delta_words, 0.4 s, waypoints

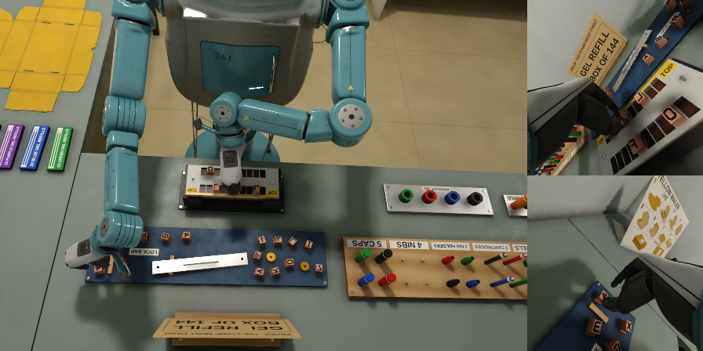R -315 962 232, 0 100 0, -99 0 -11, 14, tips 15 26 125, 15 68 126, 6 43 74. L 17 927 444, 22 97 0, -2 0 100, 5, tips 15 -33 124, 15 -61 125, 7 -45 62. Base. Camera 1017, 9 89 46, 100 -10 0

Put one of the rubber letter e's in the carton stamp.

R right 0 open 1t500499500i500500500m500501500 L down 9 tipaway 0 close 5t501492498i501508498m500500500
